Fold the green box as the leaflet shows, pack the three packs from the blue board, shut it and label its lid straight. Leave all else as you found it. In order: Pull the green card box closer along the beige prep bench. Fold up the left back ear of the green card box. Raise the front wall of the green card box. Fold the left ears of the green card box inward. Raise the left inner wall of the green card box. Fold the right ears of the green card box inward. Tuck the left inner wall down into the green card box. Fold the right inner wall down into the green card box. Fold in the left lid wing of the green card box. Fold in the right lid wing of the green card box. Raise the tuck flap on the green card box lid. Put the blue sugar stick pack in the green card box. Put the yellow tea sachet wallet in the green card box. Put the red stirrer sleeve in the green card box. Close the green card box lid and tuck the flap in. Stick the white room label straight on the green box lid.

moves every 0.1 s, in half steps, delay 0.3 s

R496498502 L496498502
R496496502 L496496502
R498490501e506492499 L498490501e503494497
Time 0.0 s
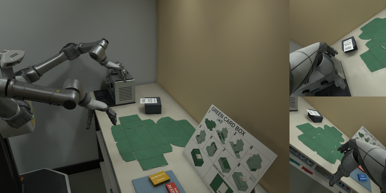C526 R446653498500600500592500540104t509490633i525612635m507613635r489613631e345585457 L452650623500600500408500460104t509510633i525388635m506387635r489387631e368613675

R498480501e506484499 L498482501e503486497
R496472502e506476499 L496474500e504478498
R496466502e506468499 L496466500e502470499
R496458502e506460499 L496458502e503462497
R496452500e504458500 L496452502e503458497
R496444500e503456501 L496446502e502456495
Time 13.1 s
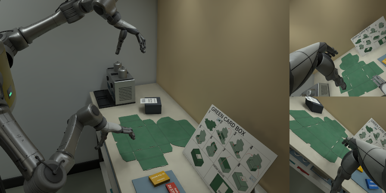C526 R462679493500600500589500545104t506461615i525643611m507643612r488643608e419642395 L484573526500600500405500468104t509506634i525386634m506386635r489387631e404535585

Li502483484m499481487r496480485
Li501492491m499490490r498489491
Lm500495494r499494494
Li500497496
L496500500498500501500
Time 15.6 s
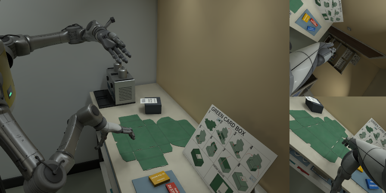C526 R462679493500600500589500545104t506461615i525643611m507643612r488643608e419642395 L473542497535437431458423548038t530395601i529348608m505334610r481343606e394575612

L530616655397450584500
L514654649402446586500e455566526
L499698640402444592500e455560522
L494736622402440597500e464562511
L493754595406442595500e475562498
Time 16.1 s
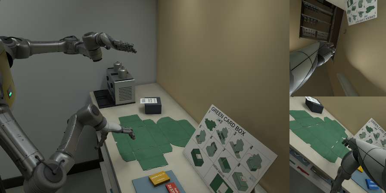C526 R462679493500600500589500545104t506461615i525643611m507643612r488643608e419642395 L487562540591464518471472591038t530395601i529348608m505334610r481343606e383593621

L488748564412444588500e486558488
L478726540418446579500e492550486
L467702525425446569500e495548483
L458672514437448560500e496540485
L455642506447452553500e496532486
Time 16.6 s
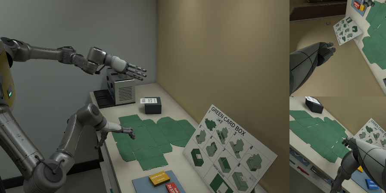C526 R462679493500600500589500545104t506461615i525643611m507643612r488643608e419642396 L485628568558566547432507573038t530395601i529348608m505335610r481343606e376609621

L455614502456456545500e496528486
L460590498466462537500e495524489
L465568495474470526500e498520490
L474546496482480519500e499514492
L484524498490488511500e502506495
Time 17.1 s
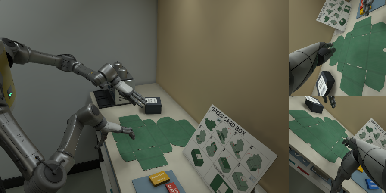C526 R462679493500600500589500545104t506461615i525643611m507643612r488643608e419642395 L472670569500599516406495534038t530395601i529348608m505335610r481343606e374618618

R497498499 L493508499e503504497
hold
hold
hold
hold
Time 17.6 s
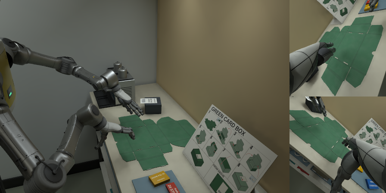C526 R462679493500600500589500545104t506461615i525643611m507643612r488643608e419642395 L467679568486599503403486522038t530395601i529348608m505334610r481343606e373620617

hold
L496496500
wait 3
Rt500502501i500497503m500497503r500497503 L497518499
Rt501506505i500493507m500493507r500494507 L498540501
Rt501508508i500490509m500490509r500491509 L498560501
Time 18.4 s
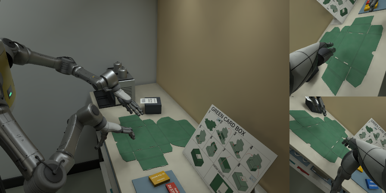C526 R462679493500600500589500545104t506461615i525643611m507643612r488643608e419642395 L467679568487599503404486522038t530395601i529348608m505334610r481343606e373620618

Rt501511509i500489509m500489509r500490509 L498570501
Rt501511507i500489509m500489509r500489509 L498574501500500500500
Rt501511505i500489508m500489508r500489508 L496572502
Rt501508504i500489508m500489508r500489508 L496560502
Rt501505502i500489507m500489507r500489507 L497548499
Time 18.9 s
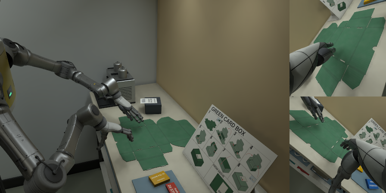C526 R462679493500600500589500545104t507473625i525629624m507629625r489630620e419642395 L467695568486599503404486523038t530395601i529348608m505334610r481343606e372627613

Rt500503500i500489506m500489505r500489506 L499536498
Rt500503501i500489504m500489503r500489503 L497530499
Rt501506503i500489502m500489501r500489501 L496524500
Rt501508504i500491500m500490500r500489500 Li500498497m500502503r500499498
Rt501509503i500492500m500490500r500490500
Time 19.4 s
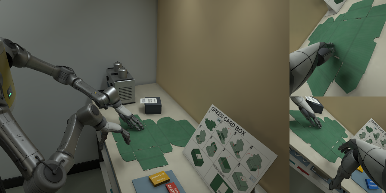C526 R461679493500600500589500545104t508483629i525611635m507611635r489612631e419642395 L467706568488599503403488523040t530395601i529347607m505331606r481343605e370633609

Rt501510502i500491500m500490500r500490500 Li500498497m500504505r500500499
Rt501508501i500490500m500489500r500490500 Li500499497m500505507r500501501
Rt501507500i500489500m500495500r500494500 Li500499497m500506508
Rt501508500i500495500m500495500r500495500 Li500499497m500507508
R501500497t502509500i500497500m500496500r500496500 Li501499496m500507509r500501502
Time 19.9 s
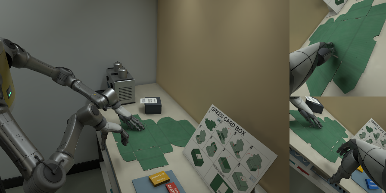C526 R462679493500600500589500545082t510497634i524595635m506594635r489595631e419642396 L467707568491600502403490523042t530395601i529345605m505330604r481343604e369635609

Rt502510500m500497500 Lm500508510
Rt500504500i500496500 Lm500509511
R498498501t501518499i500489499m500494499 Li500500499r500501501
Rt500502500i501500500m500499500 Li499502503m500510511
Rt500501500i500504500m500501500 L486514497m501510512
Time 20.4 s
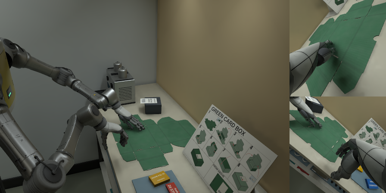C526 R462679492500600500589500545063t512510634i524588635m506589635r489589631e419642395 L467707568491600503403490523042t530395601i529345602m504330605r481343605e369635609

L471520493i500502504m501512513r500501501
L453522487i500500501
L434518483i501502503m502514516e477504512
L423518479i501501502m503515516r501503503
L421516479m503516517
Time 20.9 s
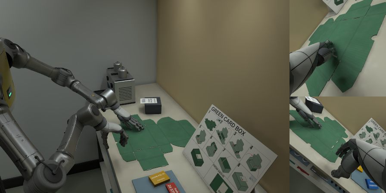C526 R462679492500600500589500545058t513514634i525588635m506588635r489589631e419642395 L464708566492600503403491522042t530395601i528344603m503329603r480342603e366637610

L422516477i501502503m504516517r501503504
L421516478m504516517
L421516478i501501502m504517518
L421516478i501501501m504518518
L422516477m504519519
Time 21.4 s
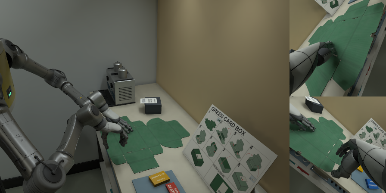C526 R462679492500600500589500545058t513514634i525588635m506588635r489589631e419642395 L446708561493600503403492522042t530395601i529344604m503330604r481343605e352641613

L422518477i500501501m504519520r500502502
L431518482i500501501m504519519e483500505
L444518485i500501500m505521520e493496505
L461518491i500500499m505523522r500502502
L476518495
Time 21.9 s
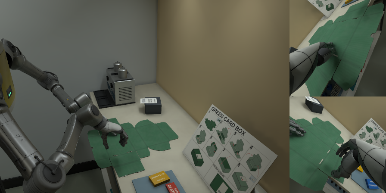C526 R462679492500600500589500545058t513514634i525588635m506588635r489589631e419642395 L429708555493600502403493522041t530395601i529346606m504331606r481344606e340644615

L484520498m505523522
Lm505525523r500501501
Li501500498
L491520504503504516500i501499497m506525523r501501500
L499520509503510516500i501498495m506526523r501500500
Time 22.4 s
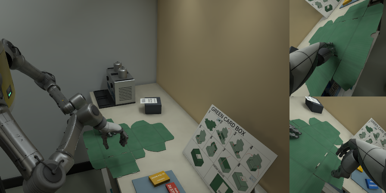C526 R462679492500600500589500545058t513514634i525588635m506588635r489589631e419642395 L426708554494600502403493522040t530395601i529346606m503331607r481344606e337644615

L509518516503516518500i501497494r501501501
L516520522503518518500i500497494m506526522r500499500
L520522522502518519500i499500500m505526521r499499499
L519524518502516521500i499501503m503523519
L513526514505512522500i499502504m501523518
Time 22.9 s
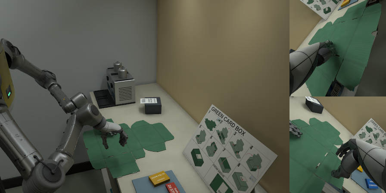C526 R461679493500600500589500545058t513514634i525588635m506588635r489589631e419642395 L428707557496600503405495530039t530395601i530343601m507336612r482345606e339641618

L503526507i500501502m500522517
Li500501501m499521516
L496526502m499519516
Lm498519515
R499504509 Lm498518515
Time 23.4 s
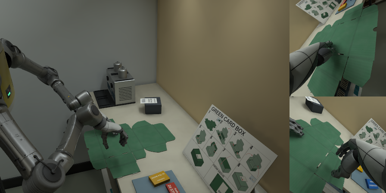C526 R462679493500600500589500545058t513514634i525588635m506588635r489589631e419642396 L432707559497600502408497539037t530395601i529345604m511340615r481344605e342637620

R493514525500498500500 Lm497516514
R483524547 Lm496515513
R474534566500496500500 Lm496514512
R469540579500496500500 Lm495513512
R467542584502496499500 Lm494512512
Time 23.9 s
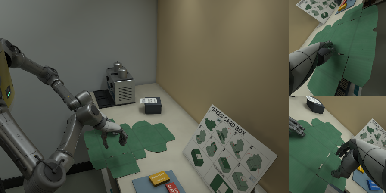C526 R460682498500600500589500546058t513514634i525588635m506588635r489589631e419645400 L432707559497600502408496539037t530395601i529345604m510338614r481344605e342637620

R470546578502496499500e494528566 Lm494512512
R477552562500496500500 Lm493513513
R484554539 Lm493515514
R492552517
R498546501 L499510503m493516515
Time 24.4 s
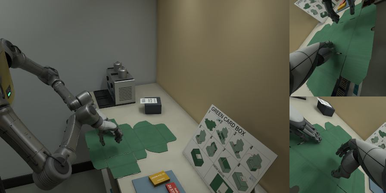C526 R452694518500600499587501549058t513514634i525588635m506588635r489589631e417653418 L432708559496600503408495539040t530395601i529345604m507333609r481344605e343637620

R500538496 L502492504
R498528496 L505470511
R498528496m500502501 L509450520504496514500
R498528494498502501500i501502501 L509444542501494508500m497507506
R498528494498508501500i501503501 L510448568500494500500m502493494
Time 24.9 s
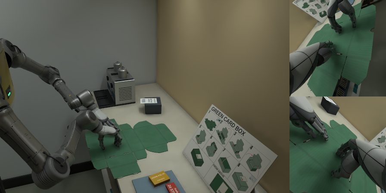C526 R451702520501600500587499549057t513514634i524587635m506587634r489589631e414656420 L432704560492600504409491539036t530395601i529345604m502341617r481344605e346634621

R496528495499512503500i501504502m500504502 L507458586498494494500m504488488e471440545
R494528496499514503500i500505502m500504502 L505460592497494493500m504489489
R496528495498512501500i500506502m500505502 L508464595496496491500m503494493
Ri500507501 L513470595496496491500
R498528494497504503500i499508500 L526490587496500491500
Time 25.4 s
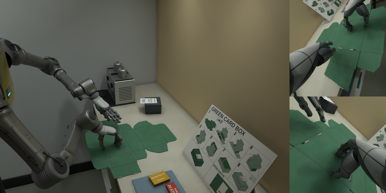C526 R451701521501600501590499544057t512513634i525585635m506587635r489589631e412657422 L434692578494600503407493535038t530395601i529345604m503337613r481344605e341620631

Rt500500501i499509500m500504501 L549514573496504491500m500499500
L562538554496508491500
R499528494i499508500 L565552535496510491500
Ri499508500 L557552521499510492500
Ri499509500m500504501 L544540511499508494500
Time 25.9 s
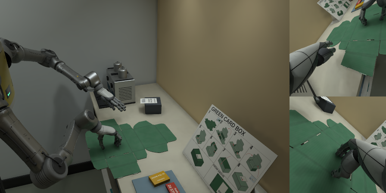C526 R451701521501600501591498542057t513514634i525586636m507588635r489589631e412657422 L443692598502600498407503537040t530395601i529345604m505334610r481344605e341613635

L527526506
L512510502502502499500
Rt500499500
hold
Rt500498500i500508499
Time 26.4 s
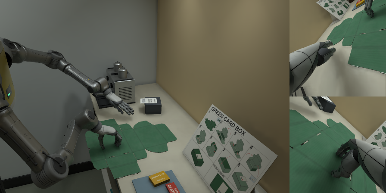C526 R451701521501600500591499542058t513514634i525588636m507588635r489589631e412657422 L453701602506600497410507542039t530395601i529345604m505334610r481344605e351614632

hold
Rm499504501
Rt500501500i500500501m499502501 L503502497
Rt501510500i500492501m500499501 L503502497
Rt501519498i500487500m500496500
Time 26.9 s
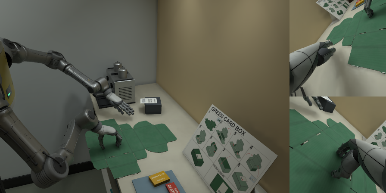C526 R451702521501600500591499542063t512513634i525596635m507588634r489589631e412657423 L453701602506600497410507543039t530395601i529345604m505334610r481344605e351614632

Rt502528495i499482499m500493499
Rt502530495i499481499
Rt502524497i499484500
R498526494503502488500t501514499i499489500m500502501e487508490
R496526495508502473500t500509499i500493500m500504501
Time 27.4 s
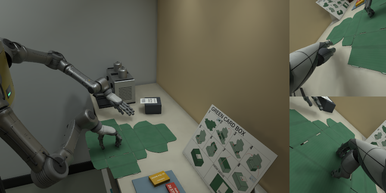C526 R451702520501600500591499541056t513515634i525592635m507582634r489589631e411658422 L453701602506600497410507543039t530395601i529345604m505334610r481344605e351615631

R495526493512500462500t500507500i500496500m500505501
R492528492513500460500t500506500i500498500
R494528492513500460500t500505500i501500500
R497530493512500462500t500504500m500502500 L501502497
R500530496509500475500t500503500i500501500 L509506490497506499500
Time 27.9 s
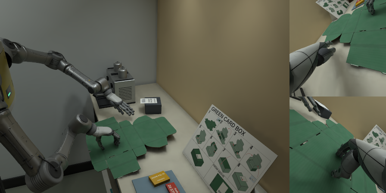C526 R450701520524597508588475540056t513514634i524586635m507586635r489589631e405661418 L453701602506600497410507543039t530395601i529345604m505334610r481344605e351615631

R506530498503500488500t500502500 L518514481495512498500
R511528500 L527520471492520497500
Rt500500501e504498500 L532528464491524495500
L536528463491526495500
L535526459489528496500
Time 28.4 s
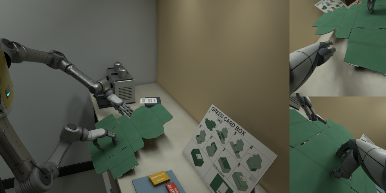C526 R449701520541590514582457538057t513515633i524588635m507587635r489589631e399663416 L456704598508599493414510550039t530395601i529345604m505334610r481344605e358613630

L525520463489528496500
L516516471490528498500
L512512477493526499500
L511512476493524499500
L512512477496524500500
